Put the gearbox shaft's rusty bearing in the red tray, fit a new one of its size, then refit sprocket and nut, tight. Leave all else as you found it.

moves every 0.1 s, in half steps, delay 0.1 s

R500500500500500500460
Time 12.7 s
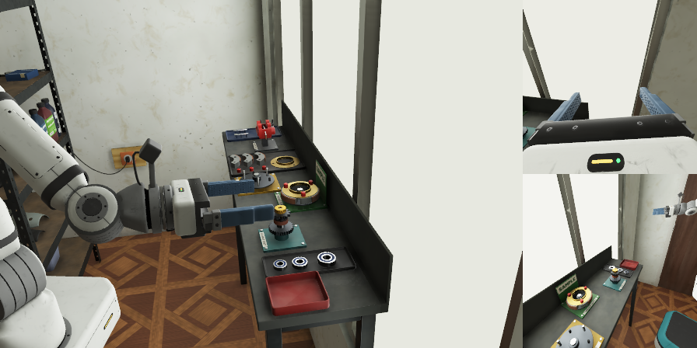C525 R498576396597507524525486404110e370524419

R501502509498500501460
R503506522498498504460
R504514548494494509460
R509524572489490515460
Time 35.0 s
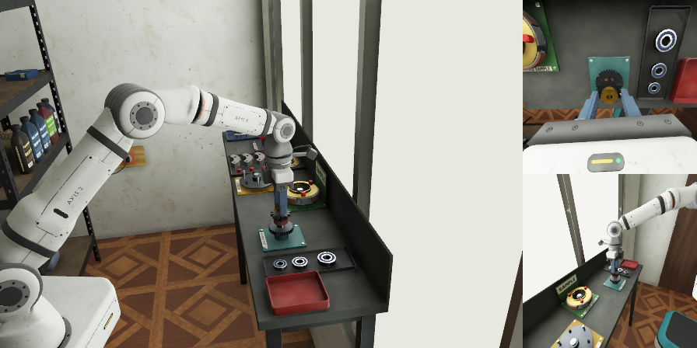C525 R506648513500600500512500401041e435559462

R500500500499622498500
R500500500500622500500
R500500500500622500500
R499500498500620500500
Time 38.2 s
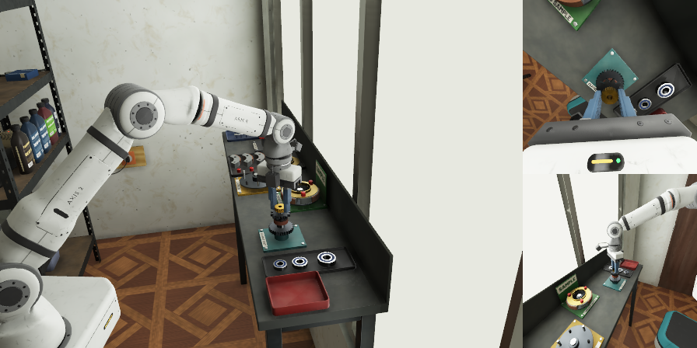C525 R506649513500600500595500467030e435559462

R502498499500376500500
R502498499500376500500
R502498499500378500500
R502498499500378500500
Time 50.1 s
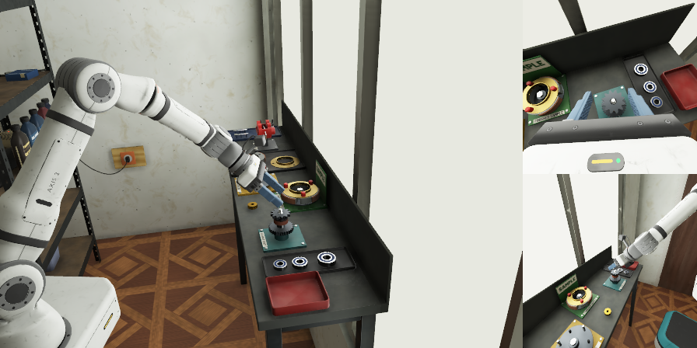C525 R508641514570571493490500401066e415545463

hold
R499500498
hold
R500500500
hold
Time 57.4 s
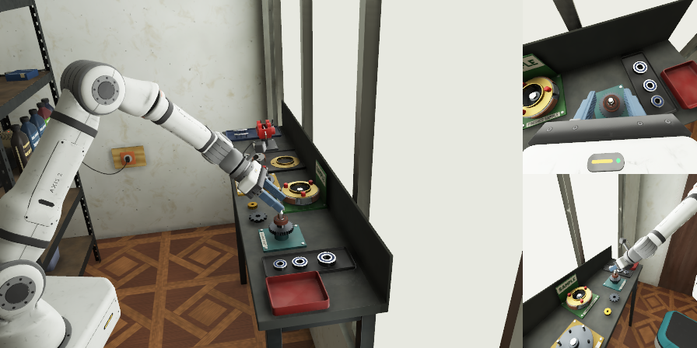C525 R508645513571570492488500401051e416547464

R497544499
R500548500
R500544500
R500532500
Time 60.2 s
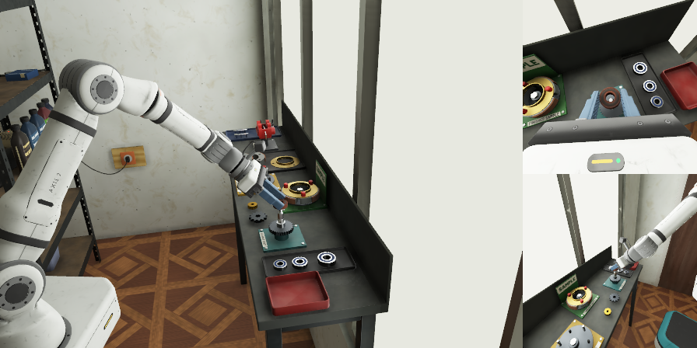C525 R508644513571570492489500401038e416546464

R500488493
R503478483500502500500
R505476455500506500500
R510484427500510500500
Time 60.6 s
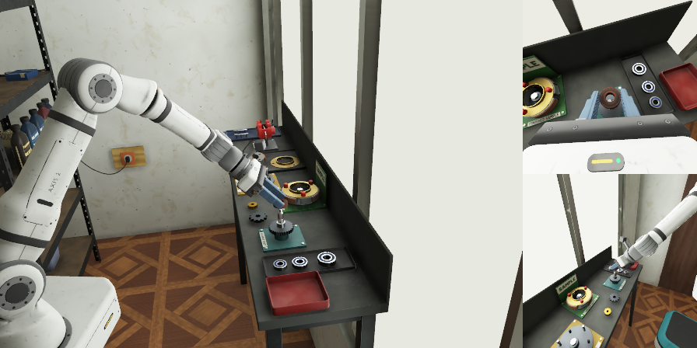C525 R508642512571570492489500401038e415545462

R513498403500520500500
R515508392500528500500
R514520390500534500500
R512526392500536500500
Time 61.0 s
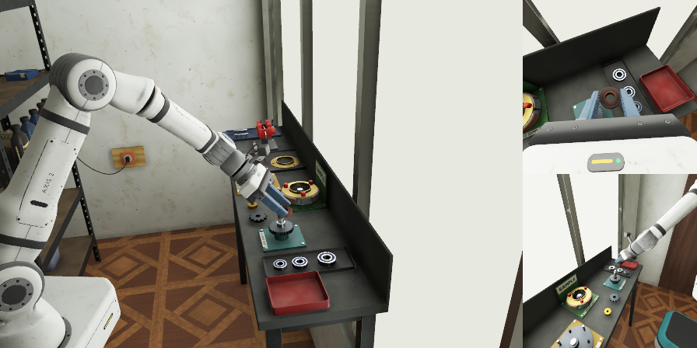C525 R511642492569570482474500403038e417542455

R512532394500538500500
R510536396498538501500
R511542397498538501500
R509546401500536500500
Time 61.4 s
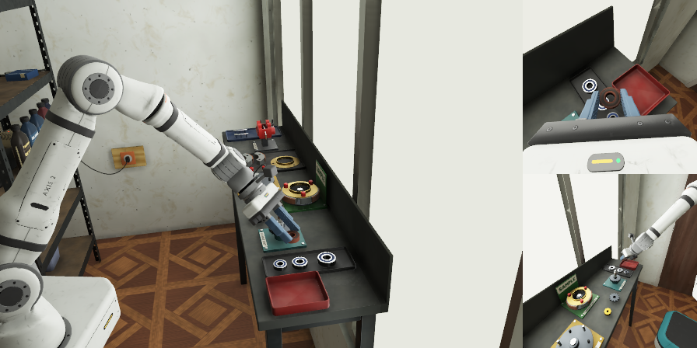C525 R513648471561571465450500413038e423544452

R509552411500530500500
R508554427499522498500
R504548453499512498500
R501536477500506500500
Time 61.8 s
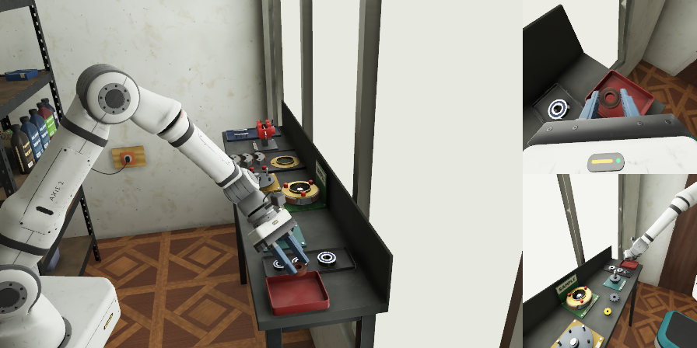C525 R515659454554570454434500425038e430549450

R500518493
hold
hold
hold
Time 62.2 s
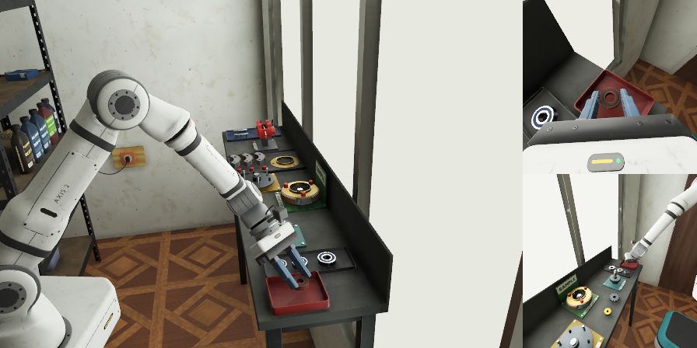C525 R516662452553571453433500425038e432550451

hold
R494506502
R488514501
R488526501
R491532501
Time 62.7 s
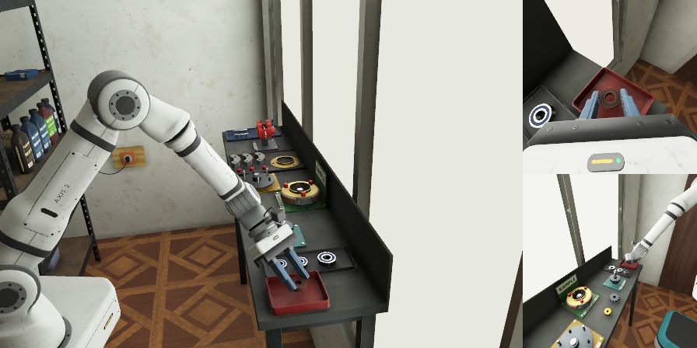C525 R514665452553570453433500425038e432551452

R496532501
R497522499
R499512498
hold
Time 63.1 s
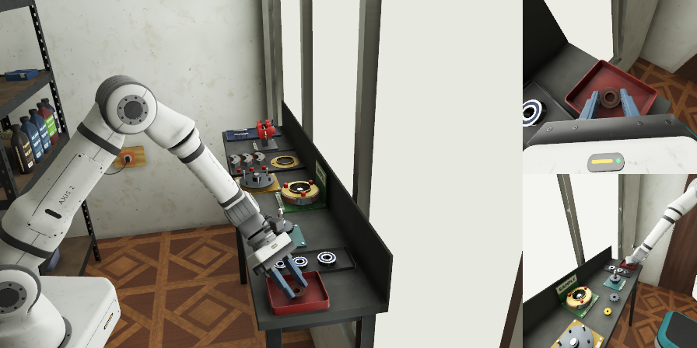C525 R513670452553570453433500425038e435553453

hold
R500502500500500500513
hold
hold
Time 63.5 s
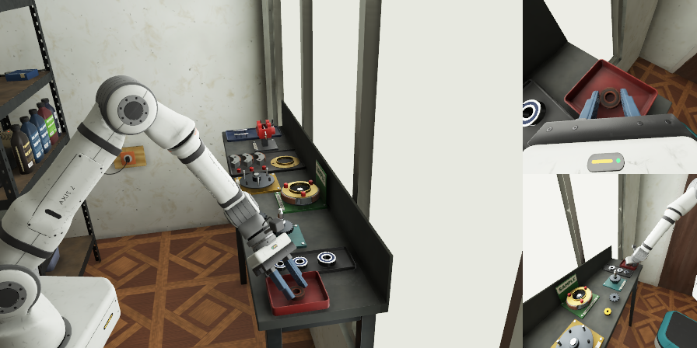C525 R513670452553570453433500425048e435554453

R500498500
hold
hold
hold
R500484500500500500497
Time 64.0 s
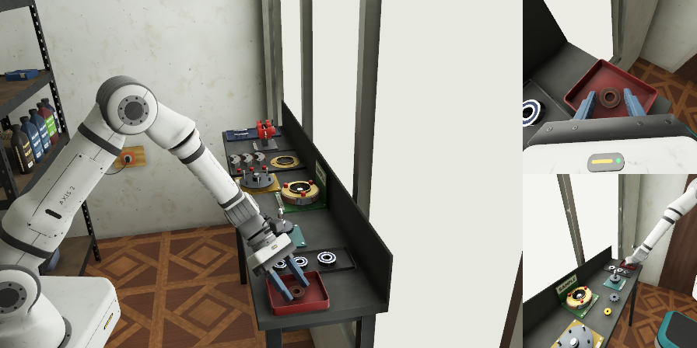C525 R513670452553570453433500425051e435553453

R501470504500498500500
R504458519500490500500
R508458536500480500500
R513462550500470500500
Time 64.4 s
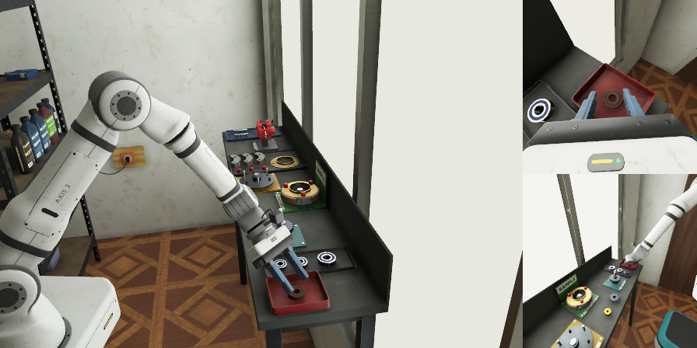C525 R514664455555570455437500423048e432551452

R512472552500464500500
R513482554501460502500
R513488554501460502500
R513490554501460502500
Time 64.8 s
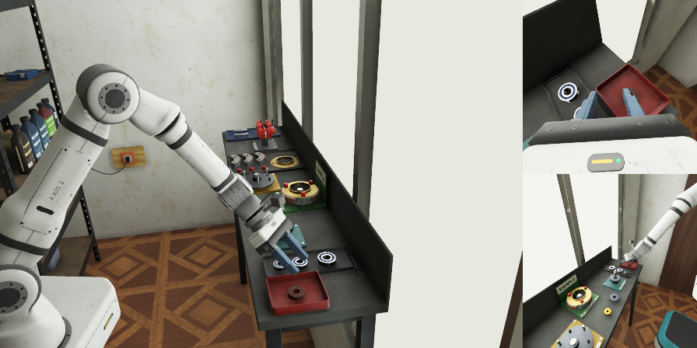C525 R517659467565571472461500408048e427547451

R510494554500460500500
R510500556501460502500
R509508555501464502500
R508516543501474502500
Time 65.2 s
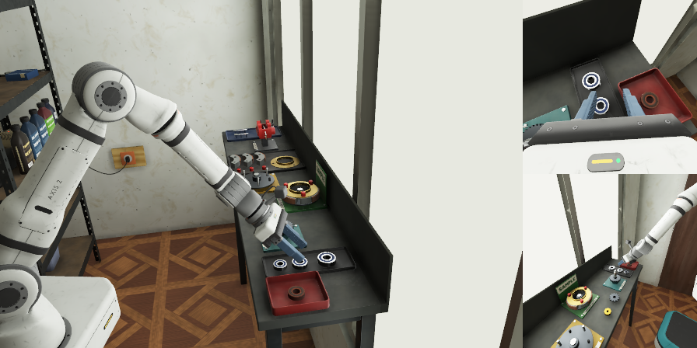C525 R519659478569572491487500401048e427546451

R504520527500486500500
R504514512
R502504503502498499500
R500500500
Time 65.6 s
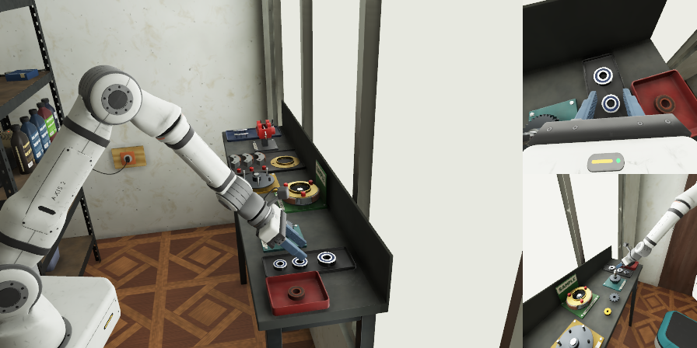C525 R520661481570572495493500400048e428548452

hold
hold
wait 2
R496508501
R494518502
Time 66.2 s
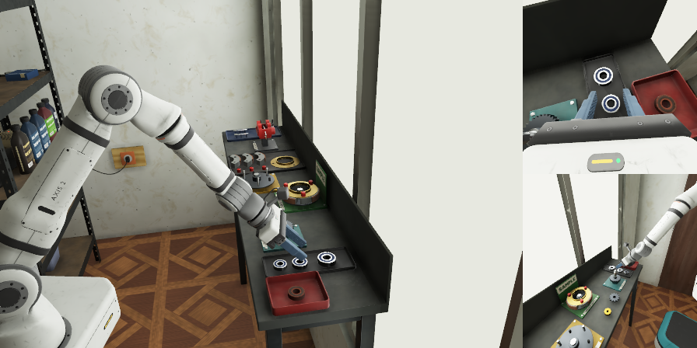C525 R520662481570572496493501400048e428548452

R492530503
R496536501
R497532499
R500524500
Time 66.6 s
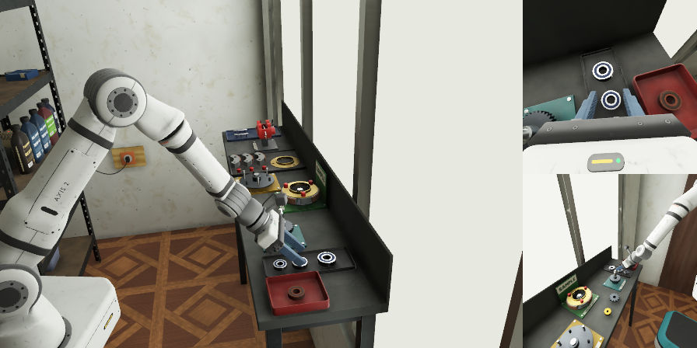C525 R518668482570572496493500400048e431551455

R500512500
hold
hold
R498500501500500500460
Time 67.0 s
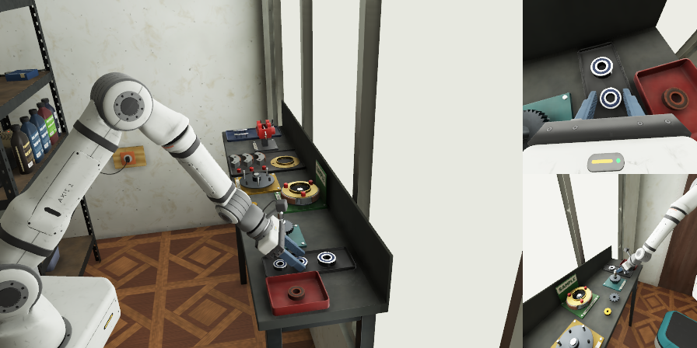C525 R518670482570572496493500400048e432552455

R500500500500500500460
R500500500500500500460
R499500498500500500490
R500500500500500500490
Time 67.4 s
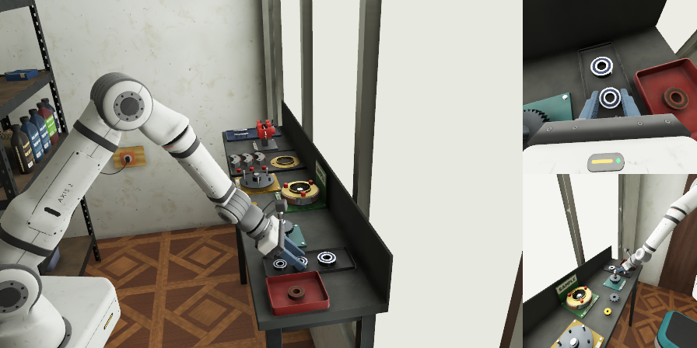C525 R518670482570572496493500400039e432552455

R500500500500500500490
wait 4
R500486500
R499468503
R495442513
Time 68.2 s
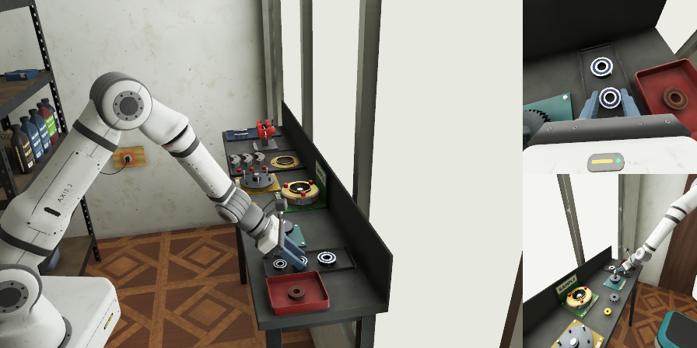C525 R518669482570572496493500400038e431552455

R489424530500502500500
R482416551500504500500
R477420569500504500500
R475430583500504500500
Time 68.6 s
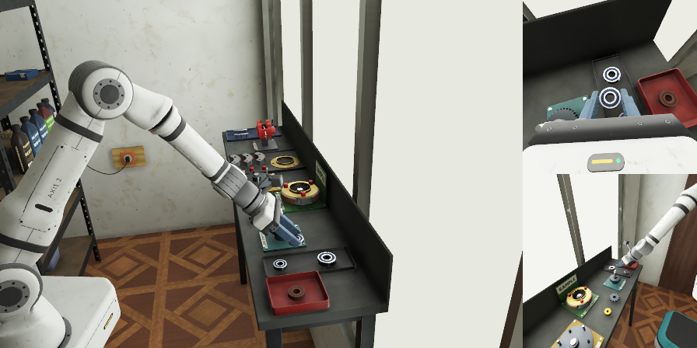C525 R515652491570572494491500400038e422545454

R472442590500504500500
R471458591500504500500
R472474585
R480496562500502500500
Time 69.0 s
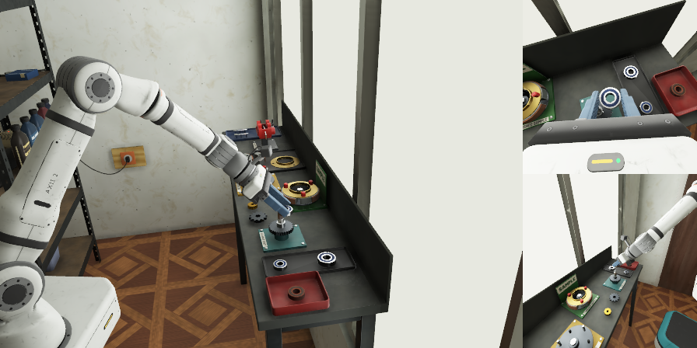C525 R509643508569572492489500401038e416545461

R489510537
R497512514
hold
hold
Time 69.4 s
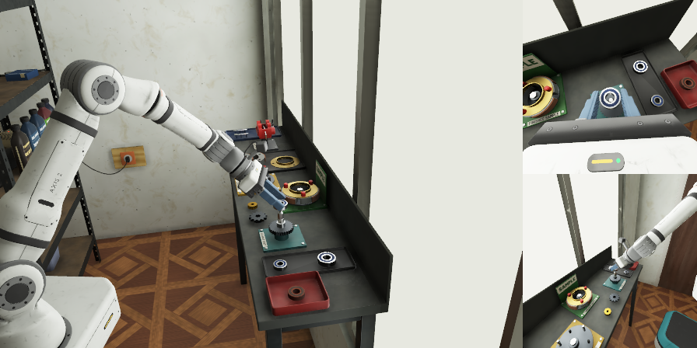C525 R508645513569572492488500401038e416547464

hold
R500510500
R500524500
R500538500
R500542500
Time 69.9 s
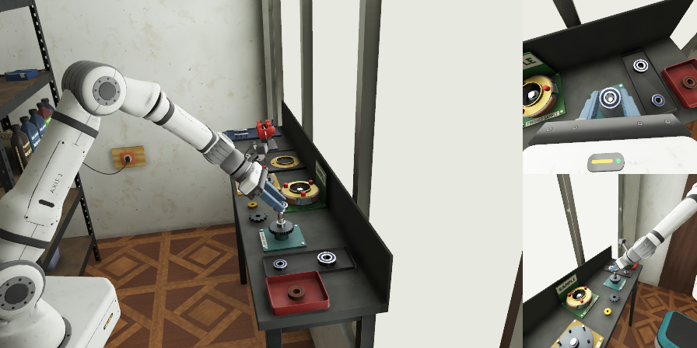C525 R508647513569572492488500401038e417547465

R499538498
R500528500
R500518500
R500518500499500503500
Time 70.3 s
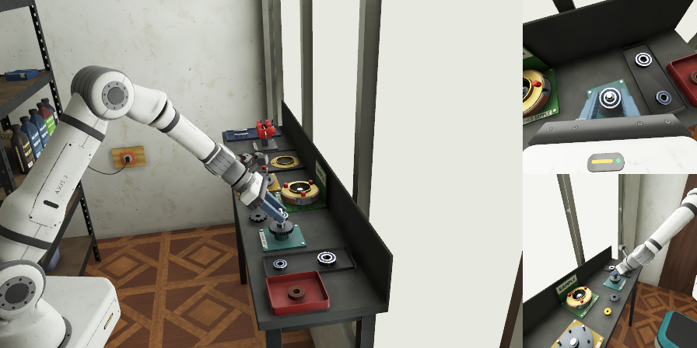C525 R508654513569571492488500401038e420551467

R500524500
R500528500501500504500
R500530500501500504500
R500536500
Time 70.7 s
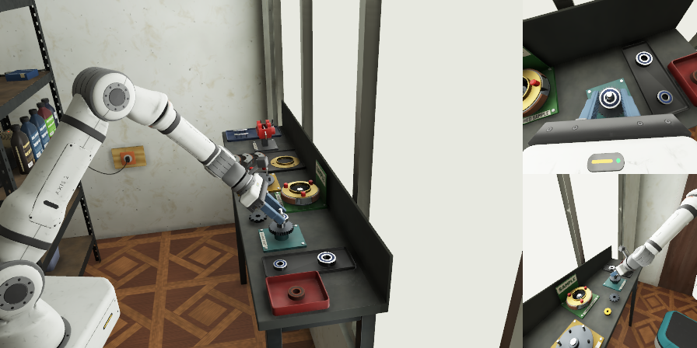C525 R508655513570571492488501401038e420551468

hold
hold
hold
R500518500
R500510500499500503500
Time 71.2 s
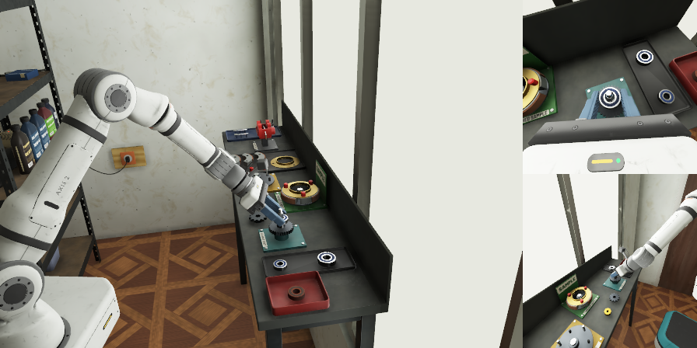C525 R508657513569571492488501401038e421552468

R500502500
R500494500498500501500
hold
R500492500499500498500
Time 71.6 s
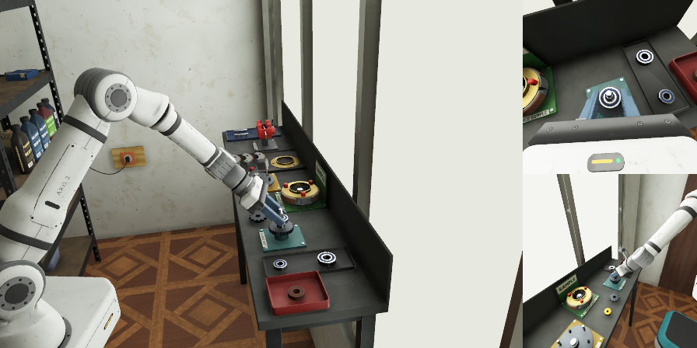C525 R508657513569572492488500401038e420552468

hold
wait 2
R500494500499500498510
hold
hold
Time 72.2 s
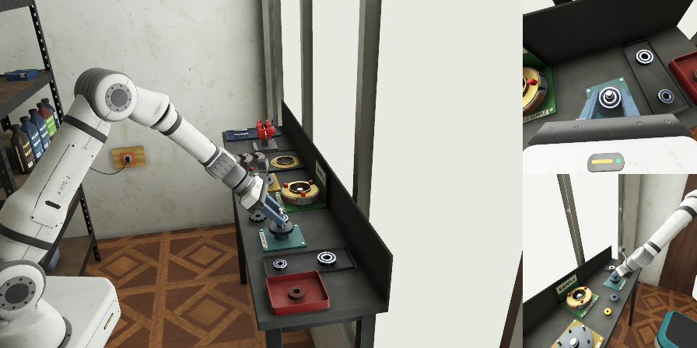C525 R508656513569572492488500401041e420552468

R497500499500500500500
R500498500
R500490500
R500484500
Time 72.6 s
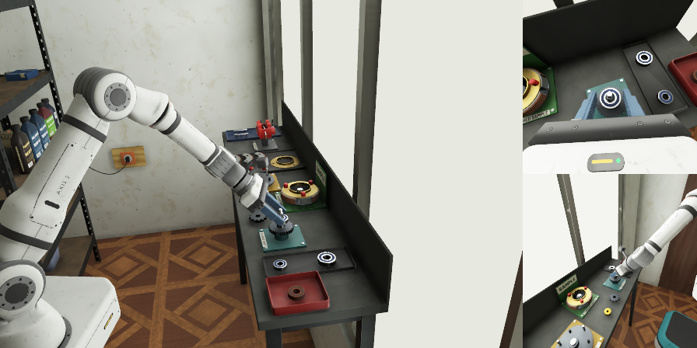C525 R508655513569572492488500401048e420551468

R500482500
R500486500
hold
hold
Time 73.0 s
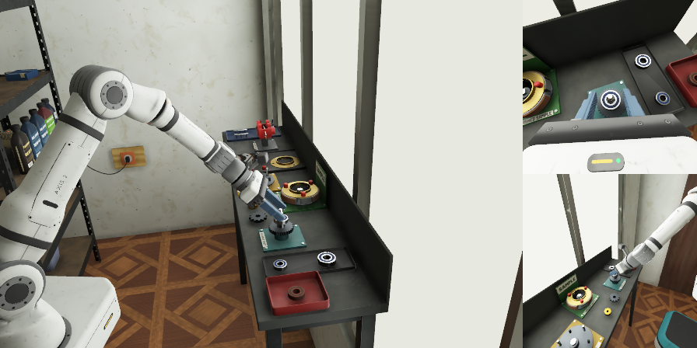C525 R508652513569572492488500401048e419550467

hold
R500500500500500500473
hold
hold
hold
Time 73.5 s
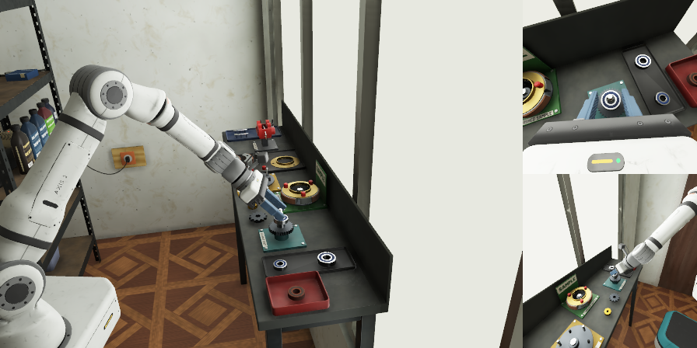C525 R508652513569572492488500401038e419550467

hold
hold
R499506498
R499514498
